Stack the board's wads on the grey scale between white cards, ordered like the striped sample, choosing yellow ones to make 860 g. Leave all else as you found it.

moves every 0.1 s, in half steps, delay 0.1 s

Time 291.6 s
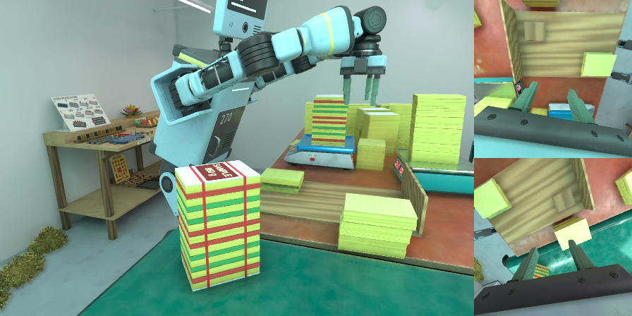C515 R582517458498600499583501445059e514483457 L600517506501600502417500556059e569481578

B491466419
B491467422
B491467423
B492469426
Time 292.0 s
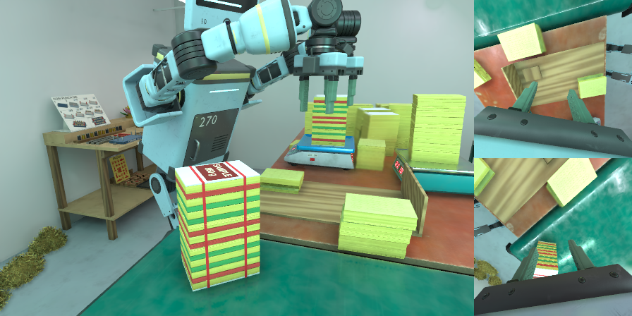C515 R540517422498600499567501426059e474483437 L570516464502600501433500575059e557481541

B493471430
B493473435
B494475440
B495477446
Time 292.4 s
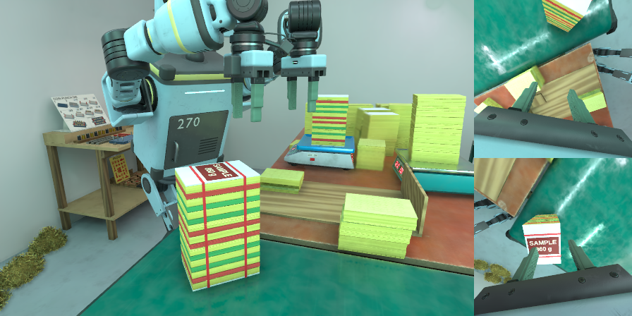C515 R499517400498600500550501413059e436483429 L537516436502600501450500587059e539481513

B495480453
B496483460
B497486468
B498490476
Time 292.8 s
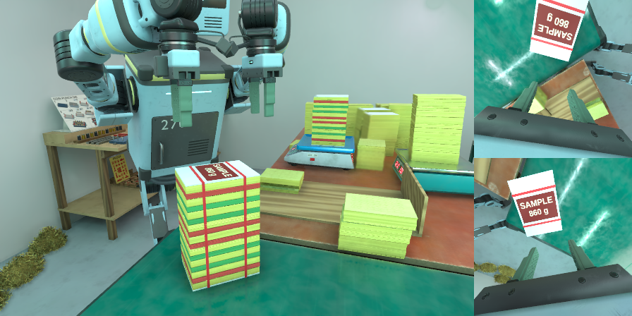C515 R469517391498600500538500407059e409483428 L511516421502600501463500593059e524481495

B499494484
B500497492
hold
hold
